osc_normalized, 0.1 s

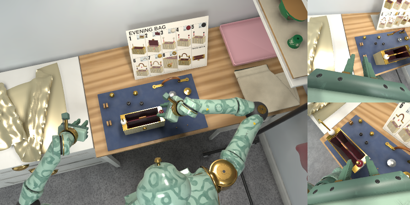R 463 -156 177, 38 44 -81, 75 -67 -1, 39. L 534 196 247, 51 -36 -78, -57 -82 1, 24. Base. Camera 148 23 1386, 29 -13 -95, -40 -92 0

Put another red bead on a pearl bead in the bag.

[0.002, -0.007, 0.122, 0.001, -0.001, -0.028, 0.29, 0.000, 0.000, 0.000, 0.000, 0.000, 0.000, 0.56, 0.000, 0.000, 0.000]
